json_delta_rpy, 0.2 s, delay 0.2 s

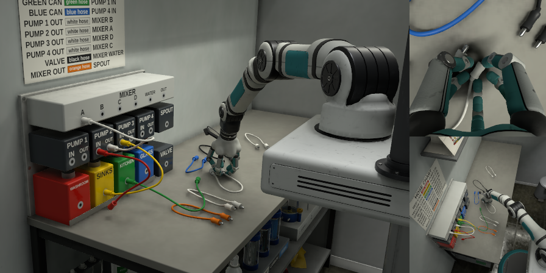R 604 -555 20, 21 -24 -95, -91 -39 -10, 32, tips 0 -25 146, 23 -7 147, 14 20 147, -14 19 146, -22 -7 146. Base. Camera -108 931 641, 45 -84 -29, -88 -48 3

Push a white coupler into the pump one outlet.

{"arm": {"position": {"x": -0.1, "y": 0.2, "z": -0.7}, "grip": 0.15, "thumb": {"thumb_x": 0.0, "thumb_y": 5.3, "thumb_z": -0.6}, "index": {"index_x": -4.2, "index_y": 1.0, "index_z": -0.1}, "middle": {"middle_x": -3.1, "middle_y": -4.3, "middle_z": -0.1}, "ring": {"ring_x": 2.9, "ring_y": -3.6, "ring_z": 0.5}, "little": {"little_x": 4.8, "little_y": 1.3, "little_z": 0.3}}}
